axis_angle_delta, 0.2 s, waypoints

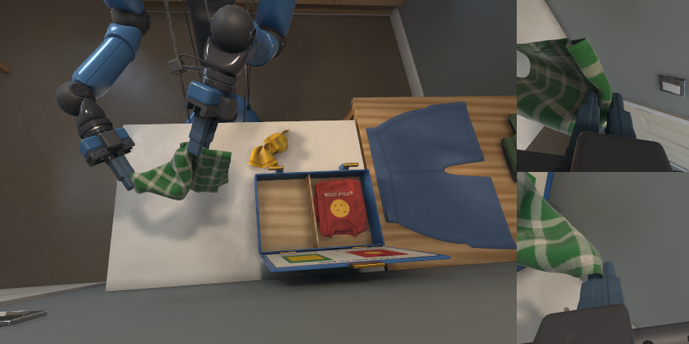R 574 -172 356, 82 51 -26, 56 -67 49, 2. L 534 -8 455, 71 -34 -62, 42 -50 76, 13. Base. Camera 751 64 947, -31 9 -95, 6 100 7

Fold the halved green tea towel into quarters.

right position: 0.0 -0.1 2.4; rotation: -0.92 0.10 -0.38 8.6; gripper: 0.0
left position: 0.0 0.6 -0.5; rotation: 0.26 -0.58 -0.77 3.3; gripper: 0.8
base: 0.0 0.0 0.0
